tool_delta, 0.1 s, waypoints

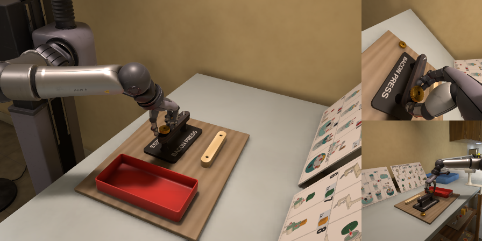R -34 467 680, -1 100 -2, 71 2 70, 35, tips 13 16 105, 20 63 106, 5 63 105, -8 34 51. Base. Camera 559, 1 54 84, 100 -3 0

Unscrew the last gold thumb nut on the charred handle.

R501503499498501551501t500500500i501499500m500500500r500500503 B500500500
